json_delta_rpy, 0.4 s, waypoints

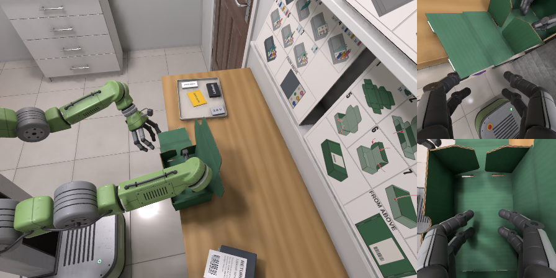R 625 -20 26, -5 43 -90, 99 11 0, 43, tips 18 -30 147, 18 30 147, -18 30 147, -18 -30 147. L 504 184 5, 40 -50 -77, -43 -84 32, 60, tips 18 38 146, 18 -38 146, -18 -38 147, -18 38 146. Base. Camera 585 -443 862, 15 57 -81, 98 -20 4

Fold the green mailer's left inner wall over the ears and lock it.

{"right": {"position": {"x": -1.8, "y": -0.2, "z": -12.4}, "rotation": {"roll": 0.3, "pitch": 0.1, "yaw": 0.1}, "thumb": {"thumb_x": 0.0, "thumb_y": -0.1, "thumb_z": 0.0}, "index": {"index_x": 0.0, "index_y": 0.0, "index_z": -0.1}, "middle": {"middle_x": 0.0, "middle_y": 3.4, "middle_z": 0.9}, "ring": {"ring_x": 0.0, "ring_y": 3.4, "ring_z": 1.6}}, "left": {"position": {"x": 8.0, "y": 0.5, "z": 42.1}, "rotation": {"roll": 7.4, "pitch": -14.5, "yaw": -21.5}, "thumb": {"thumb_x": 0.0, "thumb_y": -0.3, "thumb_z": 0.7}, "index": {"index_x": 0.0, "index_y": -0.1, "index_z": 0.0}, "middle": {"middle_x": 0.0, "middle_y": -0.5, "middle_z": -0.3}, "ring": {"ring_x": 0.0, "ring_y": 0.3, "ring_z": 0.0}}, "base": {"forward": 0.0, "left": -0.1, "turn_left": 0.0}}
